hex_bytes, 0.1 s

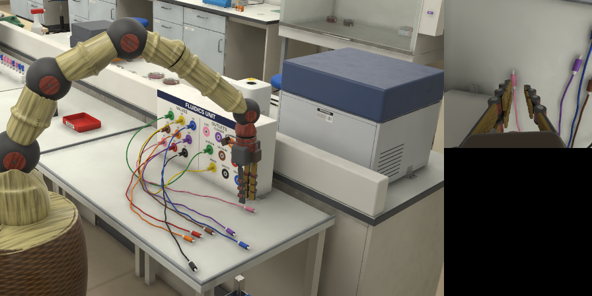R 112 829 1562, 5 100 -1, -59 3 -81, 25. Base. Camera 889, 2 39 92, 100 -4 0

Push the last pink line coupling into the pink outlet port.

7F27F68247F67F5811CF0800800800
